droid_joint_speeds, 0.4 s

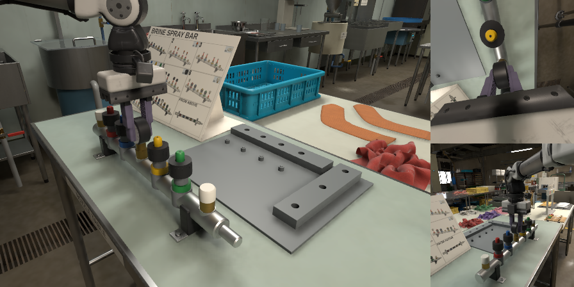R joints -84 103 91 134 81 80 51, 568 102 119, 0 0 -100, -99 17 0, 24. Torso joints 686. Base. Camera 262 -335 351, 70 56 -45, 63 -78 1

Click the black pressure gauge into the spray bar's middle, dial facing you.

[-0.03, 0.04, -0.10, 0.01, -0.09, 0.04, 0.01, 0.90, -0.001, 0.000, 0.000, 0.000]
